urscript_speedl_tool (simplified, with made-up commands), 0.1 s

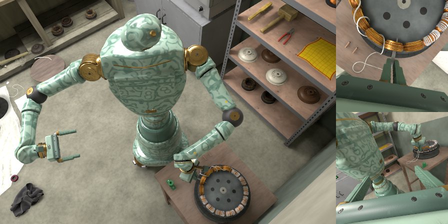R -482 1061 429, 94 18 29, 26 13 -96, 110. L 71 1255 318, 29 95 -11, -45 4 -89, 7. Base. Camera 1380, -4 88 48, 100 5 0

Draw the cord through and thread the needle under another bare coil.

right: speedl(in_tool([0.000, 0.000, 0.000, 0.00, 0.00, 0.00]), a=5)
right: rq_move(0)
left: speedl(in_tool([0.038, 0.000, 0.019, 0.00, 0.00, 0.00]), a=5)
left: rq_move(255)
set_base([0.000, 0.000, 0.00])
